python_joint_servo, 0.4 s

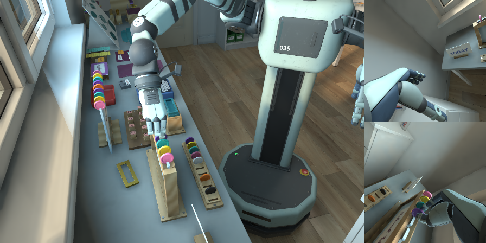R joints 130 11 -19 71 -44 -23 -24, 635 -265 948, 5 3 -100, 81 58 6, 0, tips 12 31 105, 13 49 106, 6 37 62, -8 34 55. L joints 152 20 46 98 52 -18 -15, 545 137 1072, 0 0 -100, -100 0 0, 81, tips 13 10 103, 18 -89 104, 3 -89 105, -11 -90 102. Torso joints 646. Base. Camera 1090 1 1395, -72 -33 -62, -39 92 -3
right.servo_j([2.277, 0.199, -0.332, 1.244, -0.759, -0.410, -0.424])
right.gripper.move(0.000)
right.move_thumb(0.012, 0.031, 0.105)
right.move_index(0.013, 0.049, 0.106)
right.move_middle(0.006, 0.037, 0.062)
right.move_ring(-0.008, 0.034, 0.055)
left.servo_j([2.650, 0.349, 0.795, 1.710, 0.909, -0.320, -0.262])
left.gripper.move(0.081)
left.move_thumb(0.013, 0.010, 0.103)
left.move_index(0.018, -0.089, 0.104)
left.move_middle(0.003, -0.089, 0.105)
left.move_ring(-0.011, -0.090, 0.102)
torso.move(0.646)
base.move(0.000, 0.000, 0.000)

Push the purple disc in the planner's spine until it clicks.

right.servo_j([2.285, 0.198, -0.338, 1.260, -0.761, -0.404, -0.431])
right.move_thumb(0.013, 0.037, 0.103)
right.move_index(0.014, 0.043, 0.104)
right.move_middle(0.005, 0.037, 0.061)
left.servo_j([2.649, 0.349, 0.794, 1.709, 0.909, -0.320, -0.263])
